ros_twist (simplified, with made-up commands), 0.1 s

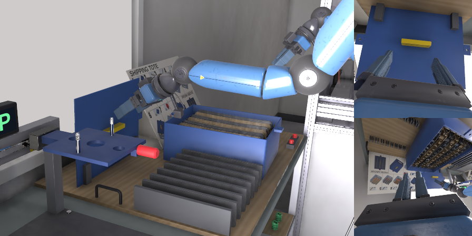R 537 -121 307, 41 52 -75, -79 61 0, 16. L 701 443 205, 75 22 -62, -24 97 6, 94. Base. Camera -178 1218 549, 64 -71 -30, -74 -67 3

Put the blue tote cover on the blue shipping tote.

right_twist: {linear: {x: 0.000, y: 0.000, z: 0.000}, angular: {x: 0.00, y: 0.00, z: 0.00}}
right_gripper: {position: 0.016}
left_twist: {linear: {x: 0.003, y: 0.019, z: -0.093}, angular: {x: -0.10, y: -0.06, z: 0.09}}
left_gripper: {position: 0.094}
cmd_vel: {linear: {x: 0.000, y: 0.000}, angular: {z: 0.00}}
